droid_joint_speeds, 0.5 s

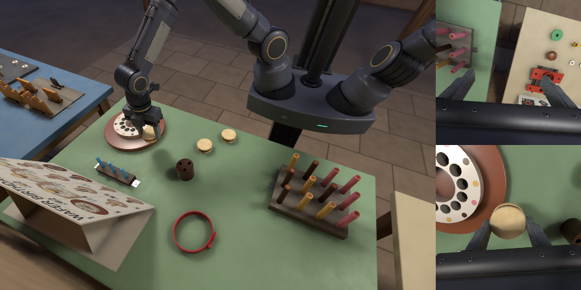R joints 53 35 15 89 -32 48 -22, 394 -527 87, 0 0 -100, 0 100 0, 57. L joints 3 11 -4 94 -20 73 -1, 426 324 305, 0 0 -100, 0 100 0, 110. Torso joints 579. Base. Camera 813 -169 659, -61 -16 -78, -28 96 3

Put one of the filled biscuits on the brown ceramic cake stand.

[0.36, 0.17, 0.04, -0.52, 0.15, 0.22, -0.57, 0.50, 0.00, 0.00, 0.00, 0.00, 0.00, 0.00, 0.00, 0.00, -0.001, 0.000, 0.000, 0.000]
